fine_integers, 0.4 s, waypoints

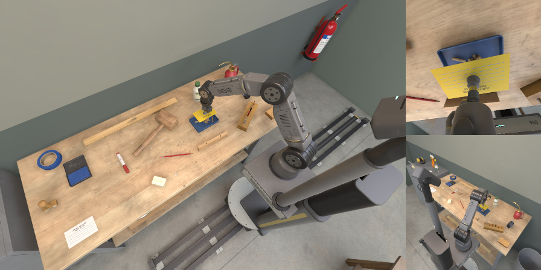R 559 165 88, 0 0 -100, 1 -100 0, 0. Base. Camera 44 606 992, 38 -33 -86, -57 -82 6
55925,16520,8797,31398,145,16,0,0,0,0

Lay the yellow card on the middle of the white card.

56012,16523,9056,31402,147,19,0,-2,112,0
